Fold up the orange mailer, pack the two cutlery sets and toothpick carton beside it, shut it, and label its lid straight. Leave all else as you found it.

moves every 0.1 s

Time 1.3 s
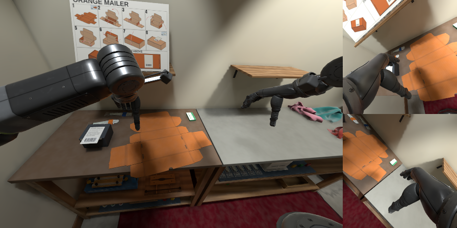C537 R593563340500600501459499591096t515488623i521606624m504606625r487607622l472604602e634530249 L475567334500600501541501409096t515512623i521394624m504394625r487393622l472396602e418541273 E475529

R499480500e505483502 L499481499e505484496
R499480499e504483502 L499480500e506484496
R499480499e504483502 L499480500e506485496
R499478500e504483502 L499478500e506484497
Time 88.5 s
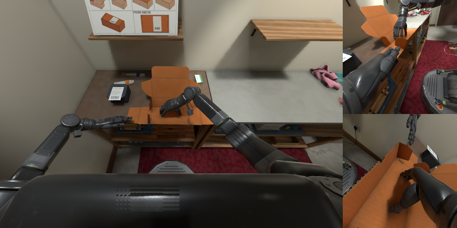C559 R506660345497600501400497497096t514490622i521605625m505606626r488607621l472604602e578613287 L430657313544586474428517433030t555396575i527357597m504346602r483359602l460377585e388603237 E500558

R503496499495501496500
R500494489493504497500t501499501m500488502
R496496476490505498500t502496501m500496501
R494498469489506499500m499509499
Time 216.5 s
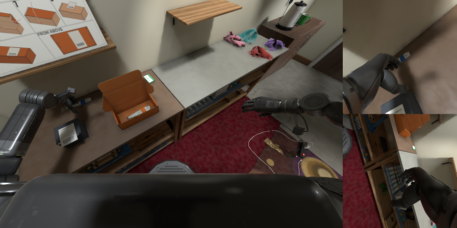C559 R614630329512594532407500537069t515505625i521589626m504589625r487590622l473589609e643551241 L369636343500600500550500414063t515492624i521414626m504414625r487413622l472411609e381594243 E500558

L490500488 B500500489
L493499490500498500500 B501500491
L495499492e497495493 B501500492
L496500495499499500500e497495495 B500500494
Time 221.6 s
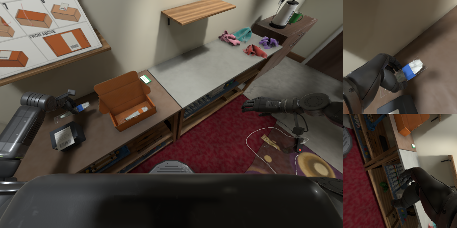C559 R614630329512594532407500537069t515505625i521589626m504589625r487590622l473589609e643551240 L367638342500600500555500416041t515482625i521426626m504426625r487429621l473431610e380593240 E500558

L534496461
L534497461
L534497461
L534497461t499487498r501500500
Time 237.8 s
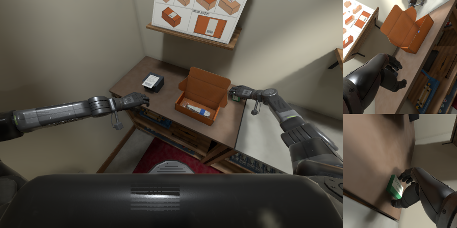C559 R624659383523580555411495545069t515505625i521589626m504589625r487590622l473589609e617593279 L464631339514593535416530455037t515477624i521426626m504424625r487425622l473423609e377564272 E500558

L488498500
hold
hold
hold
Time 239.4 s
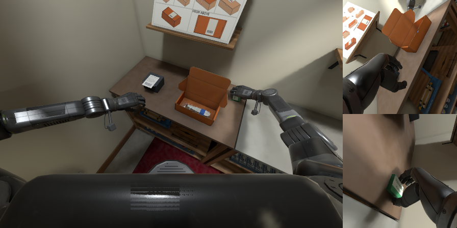C559 R624659383523580555411495545051t515513625i521579626m504579625r487580622l473579610e616593279 L461631339516592536415531458040t515481624i521426625m504425625r487425622l473423609e375562270 E500558

Rt500509500i500489500m500490500r500489500l499493499
Rt501500500i500499500m500501500r500495500l500495500
Rt501505499i500499499m500502499
R501499499t501510498i500497499m500501499
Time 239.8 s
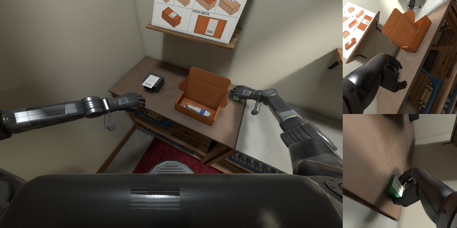C559 R624659383523580556411495545047t515514625i521576626m504576625r487571622l472573609e616593279 L461631339516592536415531458040t515481624i521426625m504425625r487425622l473423609e375562270 E500558

R500494499t501511498i500495499m500498499
R499487498t500511499i500491499m500495500
R498478493r500498500l500498500
R497473486i500490499l500497500e526482478
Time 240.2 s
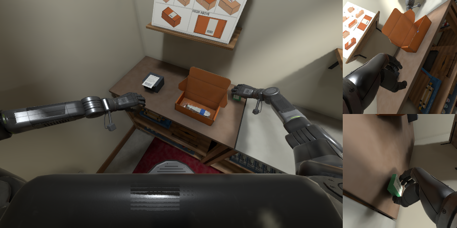C559 R624655382524580555411495545044t515517624i521576626m504574625r487571622l473573609e620591275 L461631339516592536415531458040t515481624i521426625m504425625r487425622l473423609e375562270 E500558

R496470482t501511498
R496471482
R497481488
hold
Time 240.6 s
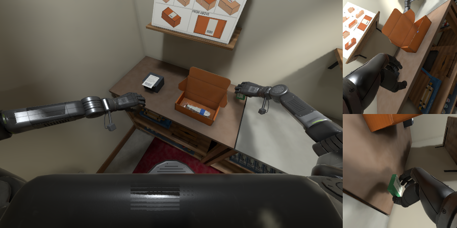C559 R622645376524580556411495545043t515516624i522576626m504574626r487569622l473571609e629583267 L461631339516592536415531458040t515481624i521426625m504425625r487425622l473423609e375562271 E500558

hold
hold
hold
R493489480500505499500
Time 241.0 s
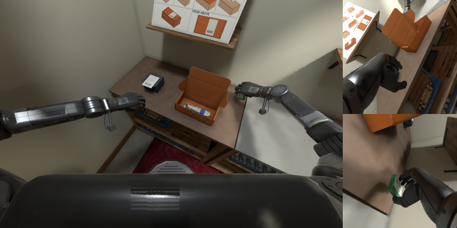C559 R622645375523580555411495545043t515517624i522576626m504574626r487569622l473571609e629583267 L461631339516592536415531458040t515481624i521426625m504425625r487425622l473423609e375562270 E500558

R487480462500510499500
R485479456500510500500
R486484463500508501500
R486487469500507501500
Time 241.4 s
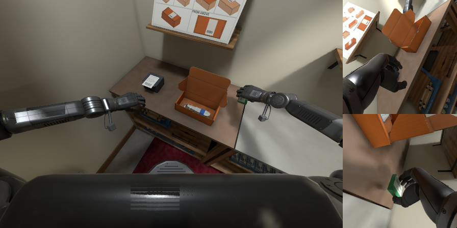C559 R617638361531579552417496556043t515516624i522576626m504574626r487569622l473570609e639569254 L461631339516592536415531458040t515481624i521426625m504425625r487425622l473423609e375562271 E500558

R486490472499508501500
R486492475499509501500e504496480
R487493477500510501500
R486494476500511500500
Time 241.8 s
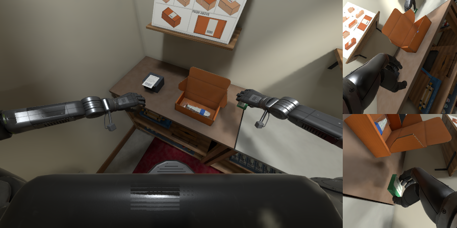C559 R612635349536580547425495566043t515516624i522576626m504574626r487569622l473570609e641566246 L461631339516592536415531458040t515481624i521426625m504425625r487425622l473423609e375562271 E500558

R481495471500515500500
R476496465500518500500
R472496463501520500500
R471496465501520500500
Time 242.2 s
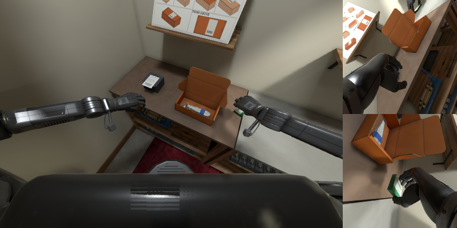C559 R603633336546580538442495581043t515517624i522576626m504574626r487569622l473570609e641567241 L461631339516592536415531458040t515481624i521426625m504425625r487425622l473423609e375562271 E500558

R469497469500521500500e489542497
R468498475499521499500
R466499482499520499500
R465499490499520500500
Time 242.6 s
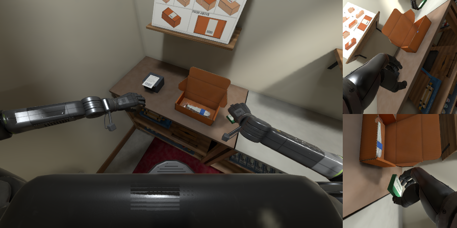C559 R591632324556580523468494595043t515516624i522576626m504574626r487569622l473570609e634587242 L461631339516592536415531458040t515481624i521426625m504425625r487425622l473423609e375562271 E500558

R463500497499520500500
R460501502499520499500
R459500506499519499500
R460500509499519500500
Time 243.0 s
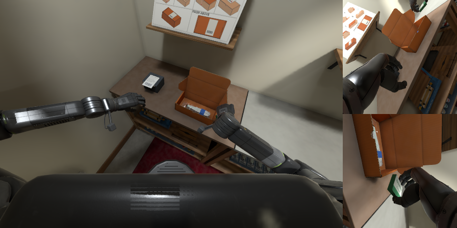C559 R576632323560580506497495600043t515516624i522576626m504574626r487569622l473570609e612612254 L461631339516592536415531458040t515481624i521426625m504425625r487425622l473423609e376562271 E500558

R460500515500519500500t502511499i498491499m501496499e430533533
R461500520500519500500e413534519
R463500523500520500500e405528511
R467502525499520499500e414514514
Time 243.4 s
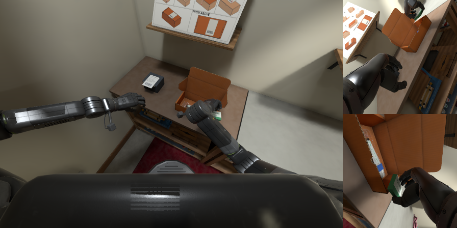C559 R560632330558580489525495597043t516516624i520576626m504573625r487569622l473570609e578625263 L461631339516592536415531458040t515481624i521426625m504425625r487425622l473423609e376562271 E500558

R474504533500519499500e432498524
R482509539500518499500e453488532
R493516541500516500500e475482535
R501523538501513500500e491482533
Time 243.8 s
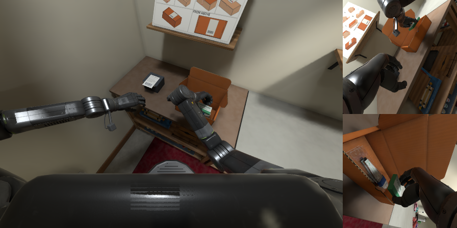C559 R552636344554579473550496587043t516516624i520576626m504573625r487569622l473570609e558622275 L461631339516592536415531458040t515481624i521426625m504425625r487425622l473423609e376562271 E500558

R505530526501507501500t500512499i500492498m500497499e499489518
R506535513501502501500e500498504
R504531504e500503496
R502523500
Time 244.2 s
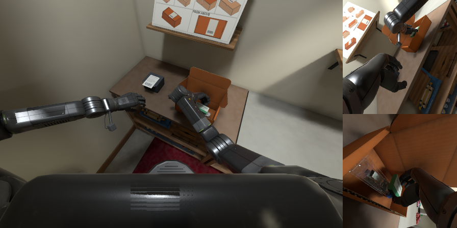C559 R553649351552580470555495583044t515516625i521576625m504574625r487569622l473570609e557619279 L461631339516592536415531458040t515481624i521426625m504425625r487425622l473423609e376562270 E500558

R501511499
R501504499
hold
hold
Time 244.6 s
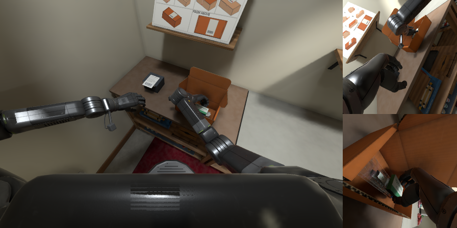C559 R553652351552580470555495583044t515516625i521576625m504574625r487569622l473570609e557620279 L461631339516592536415531458040t515481624i521426625m504425625r487425622l473423609e376562271 E500558

Rt500513498
Ri500491499
R501500499t500509498i500494499m501497499
Rt500502500i500498500m500499500
Rt500499500i500501500m500501500r500501500l500501500
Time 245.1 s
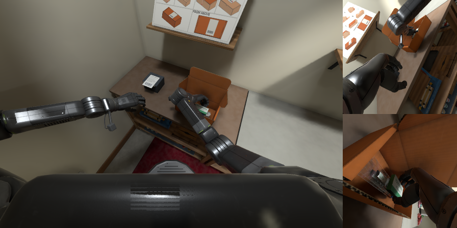C559 R553652351552580470555495583045t514515624i521576626m504574625r487569622l473570609e557620279 L461631339516592536415531458040t515481624i521426625m504425625r487425622l473423609e376562271 E500558

Rt501499500i500501500r500502500l500502500
R501499500t501498500i500502500m500503500r500503500l500503500
Rt501498500i500502500m500503500r500503500l500503500
Rt500498500m500503500
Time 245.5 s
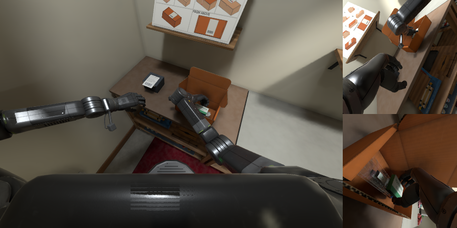C559 R553652351552580470555495583050t515513624i521579626m504577625r487572622l473574609e557620279 L461631339516592536415531458040t515481624i521426625m504425625r487425622l473423609e376562270 E500558

R501499499t500499500m500502500r500503500l500503500
Rt500498500i500503500m500504500r500510500l500510500
Rt500496500i500505500m500506501r500512500l500511500
Rt500497500
